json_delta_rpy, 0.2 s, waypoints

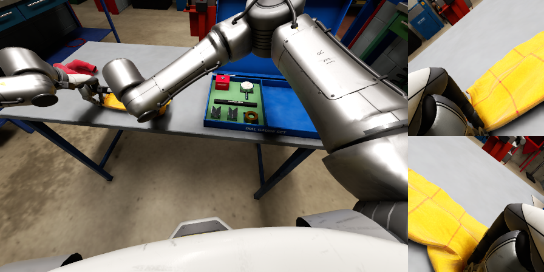R 576 113 849, 0 0 -100, 94 -33 0, 0, tips 17 42 134, 18 56 134, 7 49 67, -11 46 60. L 651 342 849, 0 0 -100, -94 33 0, 0, tips 17 -43 133, 18 -57 134, 7 -48 68, -12 -47 60. Base. Head -8 54. Camera 127 -7 1270, 58 -8 -81, -14 -99 0

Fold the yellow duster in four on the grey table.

{"right": {"position": {"x": -4.2, "y": 1.2, "z": -3.9}, "rotation": {"roll": 0.0, "pitch": 0.2, "yaw": 0.0}, "thumb": {"thumb_x": 4.0, "thumb_y": 33.9, "thumb_z": -17.1}, "index": {"index_x": 5.9, "index_y": -28.5, "index_z": -16.4}, "middle": {"middle_x": 0.0, "middle_y": 0.1, "middle_z": 0.0}, "ring": {"ring_x": 0.0, "ring_y": -0.5, "ring_z": 0.1}}, "left": {"position": {"x": -3.9, "y": 1.3, "z": -3.5}, "rotation": {"roll": -0.1, "pitch": 0.2, "yaw": -0.1}, "thumb": {"thumb_x": 4.0, "thumb_y": -32.0, "thumb_z": -16.3}, "index": {"index_x": 6.0, "index_y": 29.9, "index_z": -16.6}, "middle": {"middle_x": 0.0, "middle_y": -0.1, "middle_z": 0.0}, "ring": {"ring_x": 0.0, "ring_y": 0.0, "ring_z": -0.1}}, "base": {"forward": 0.1, "left": 0.2, "turn_left": 0.0}, "head": {"pan": -0.1, "tilt": -0.1}}
